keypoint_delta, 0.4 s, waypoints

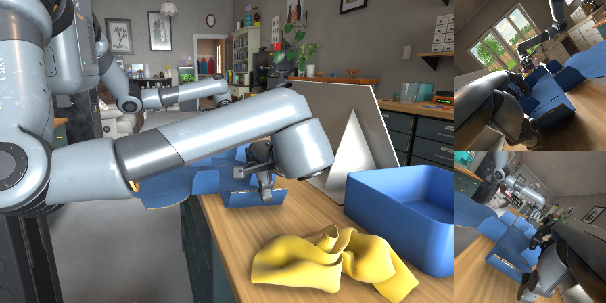R 65 227 566, -6 87 49, -12 -49 86, 28, tips 17 15 108, 27 75 109, 6 44 75, -13 40 66. L -1 226 974, 10 87 -48, -17 49 85, 24, tips 17 -18 107, 27 -75 109, 6 -44 75, -13 -40 66. Base. Camera 1096, 0 27 96, 100 1 0

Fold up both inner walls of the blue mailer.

R494504515499501500500495507t503497498i500500500m500500500r500500500 L503504489499501500500494491t501505504i500500500m500500500r500500500 B500500500
